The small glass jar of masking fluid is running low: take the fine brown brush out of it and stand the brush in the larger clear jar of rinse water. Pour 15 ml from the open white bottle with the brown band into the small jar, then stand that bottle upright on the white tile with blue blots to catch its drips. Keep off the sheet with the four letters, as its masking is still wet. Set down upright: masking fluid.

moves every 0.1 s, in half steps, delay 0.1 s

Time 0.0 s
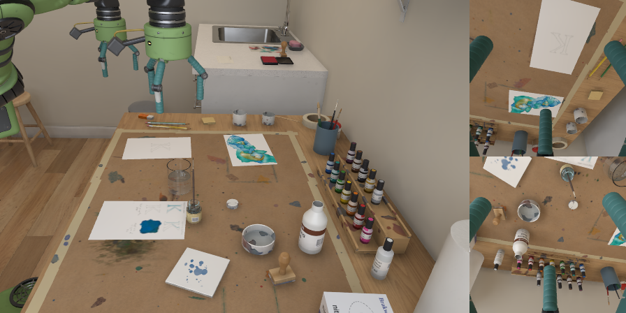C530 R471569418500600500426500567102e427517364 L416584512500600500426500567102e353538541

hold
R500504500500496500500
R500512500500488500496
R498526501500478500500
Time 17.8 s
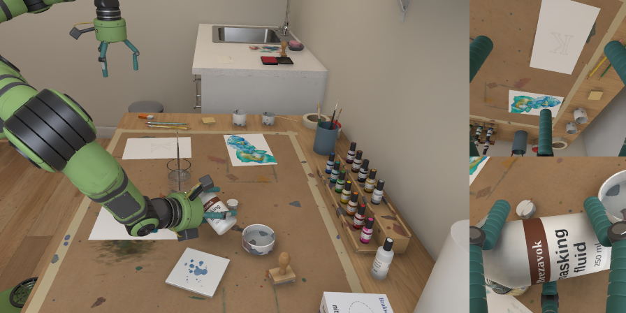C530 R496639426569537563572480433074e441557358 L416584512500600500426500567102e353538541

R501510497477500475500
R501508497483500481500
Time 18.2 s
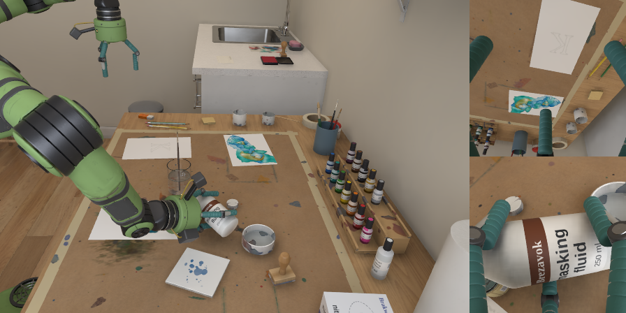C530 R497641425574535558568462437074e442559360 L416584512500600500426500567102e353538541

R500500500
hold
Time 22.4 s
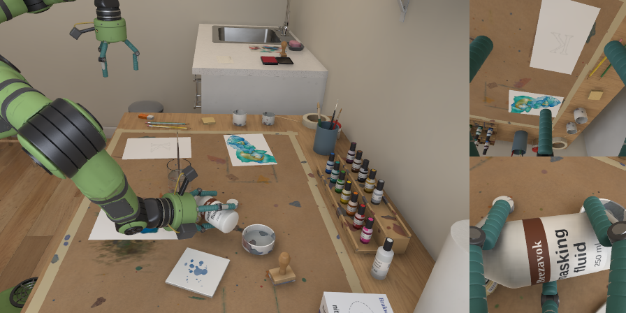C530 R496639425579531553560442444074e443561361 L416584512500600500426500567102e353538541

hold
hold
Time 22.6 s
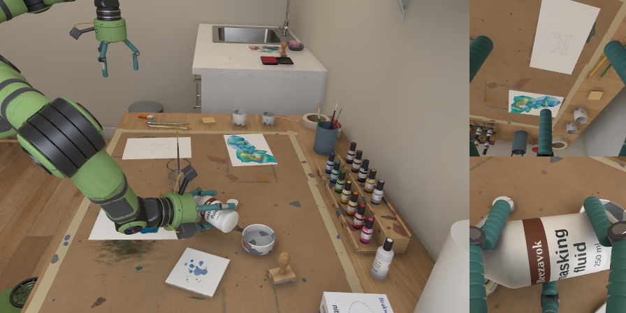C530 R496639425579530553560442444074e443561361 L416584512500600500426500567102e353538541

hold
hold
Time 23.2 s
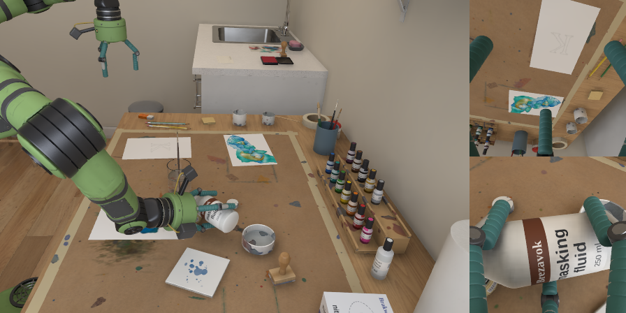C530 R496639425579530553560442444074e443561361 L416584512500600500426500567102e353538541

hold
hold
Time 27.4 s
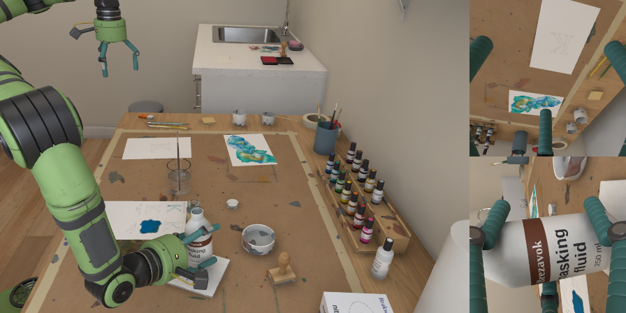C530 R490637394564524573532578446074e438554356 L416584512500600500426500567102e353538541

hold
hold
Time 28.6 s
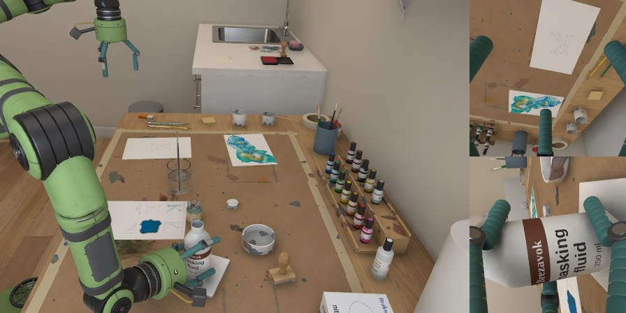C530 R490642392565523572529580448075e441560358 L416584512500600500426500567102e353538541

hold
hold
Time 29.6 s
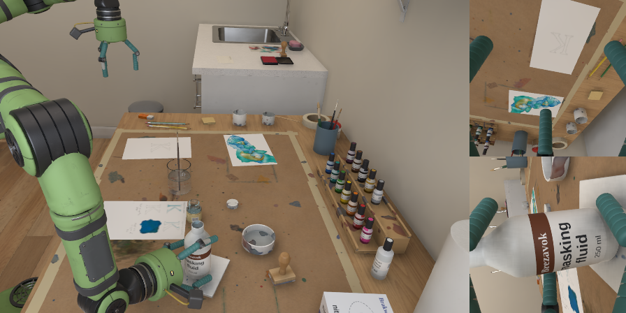C530 R488641389565524572528580448094e440559358 L416584512500600500426500567102e353538541

R444436439
R453414450500500500507
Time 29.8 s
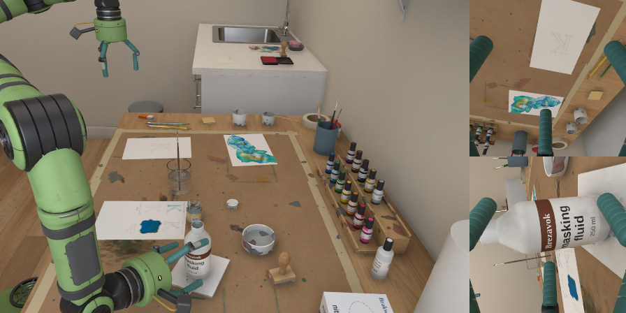C530 R483637383565524572528580448099e439556357 L416584512500600500426500567102e353538541

R469416467
R481432480
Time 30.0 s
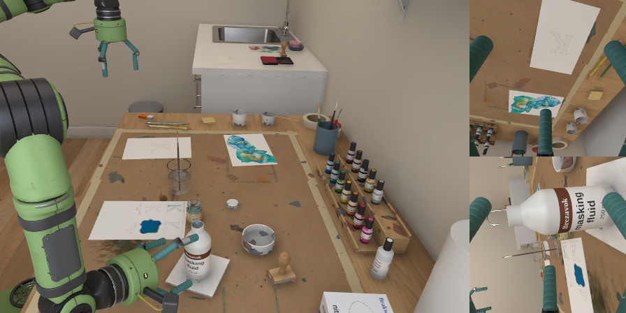C530 R479630379565524572528580447102e435550354 L416584512500600500426500567102e353538541

R490460491
hold
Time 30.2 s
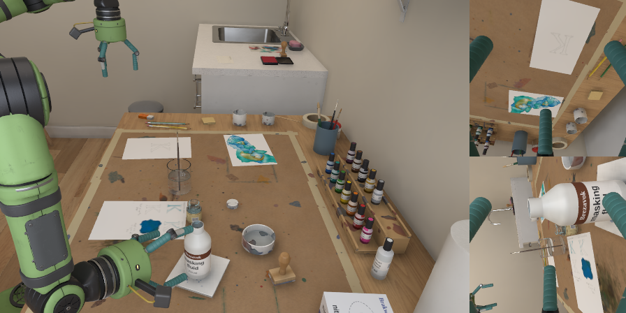C530 R477624378565524572528580447102e432544353 L416584512500600500426500567102e353538541

hold
hold
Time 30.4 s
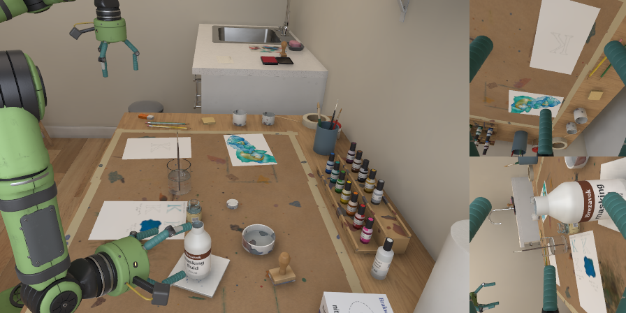C530 R477623377565524572528580447102e431542353 L416584512500600500426500567102e353538541

hold
hold
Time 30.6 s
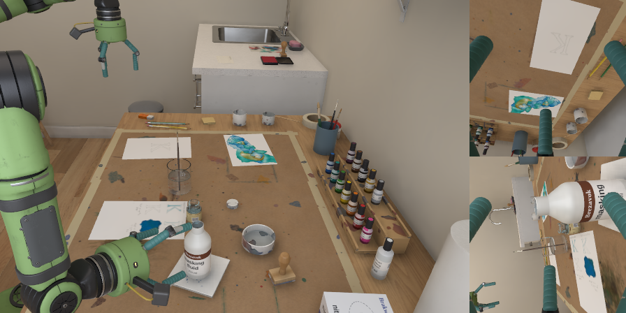C530 R477623377565524572528580447102e431541353 L416584512500600500426500567102e353538541

hold
hold
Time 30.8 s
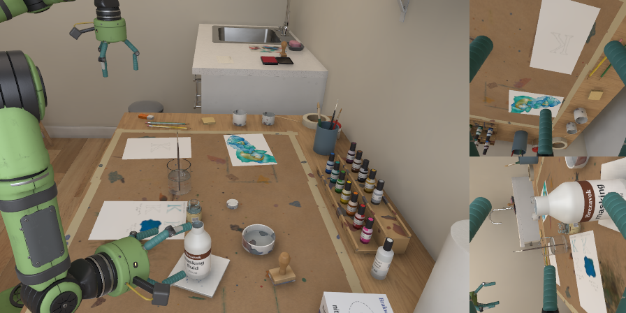C530 R477623377565524572528580447102e431542353 L416584512500600500426500567102e353538541

hold
hold
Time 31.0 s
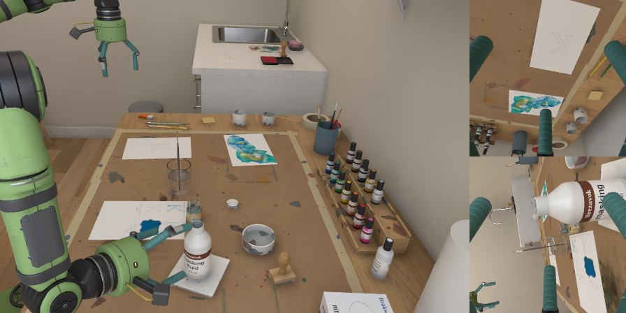C530 R477623377565524572528580447102e431542353 L416584512500600500426500567102e353538541

hold
hold
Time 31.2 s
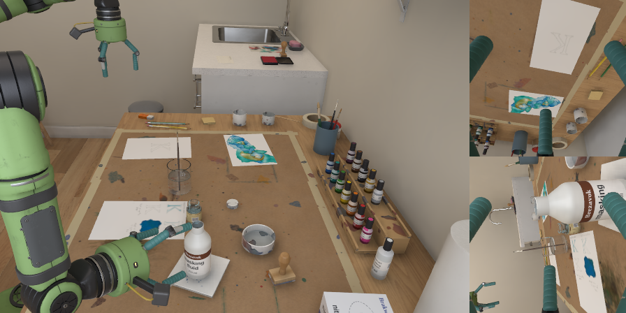C530 R477623377565524572528580447102e431542353 L416584512500600500426500567102e353538541

hold
hold
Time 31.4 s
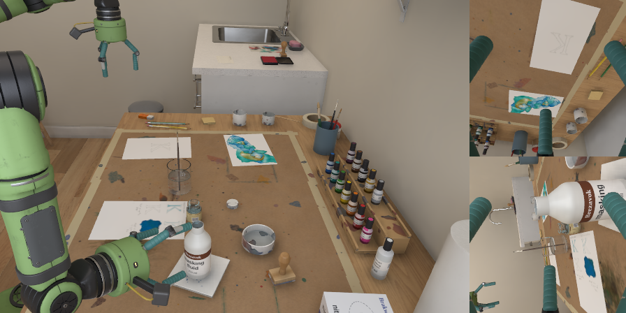C530 R477623377565524572528580447102e431542353 L416584512500600500426500567102e353538541

hold
hold
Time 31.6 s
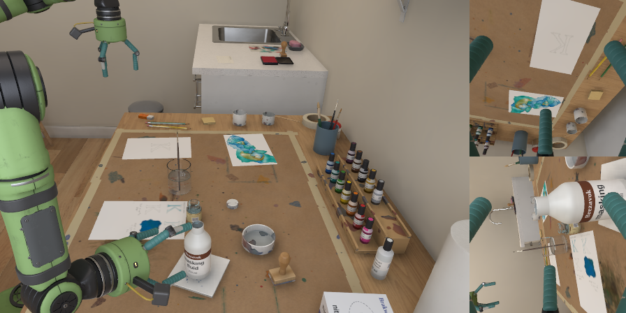C530 R477623377565524572528580447102e431542353 L416584512500600500426500567102e353538541

hold
hold
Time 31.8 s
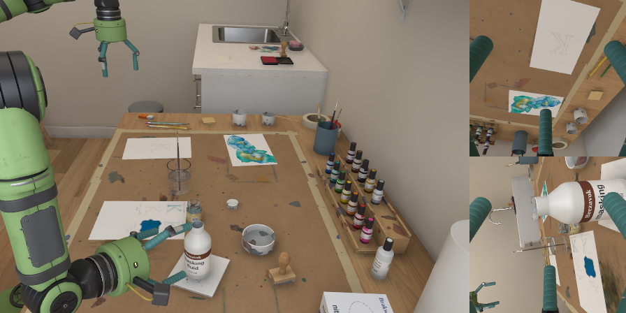C530 R477623377565524572528580447102e431542353 L416584512500600500426500567102e353538541

done
